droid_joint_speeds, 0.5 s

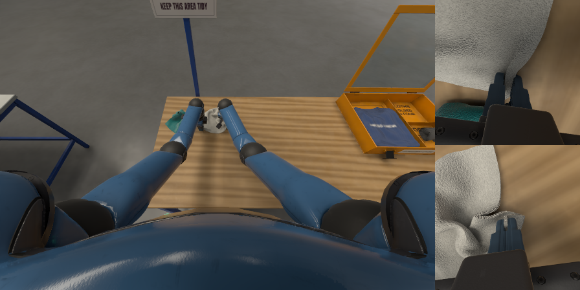R joints -18 42 46 -14 -70 40, 715 -66 40, 35 -12 -93, -34 -94 0, 3. L joints -10 41 45 0 -81 -86, 671 108 14, 9 -1 -100, -99 12 -9, 12. Torso joints 679. Base. Head 0 60. Camera 95 0 788, 50 0 -87, 0 -100 0

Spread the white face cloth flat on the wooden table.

[0.00, 0.00, 0.00, 0.00, 0.00, 0.00, 0.97, 0.00, 0.07, -0.13, 0.00, 0.05, 0.00, 0.94, 0.000, 0.000, 0.000, 0.000, 0.00, 0.00]
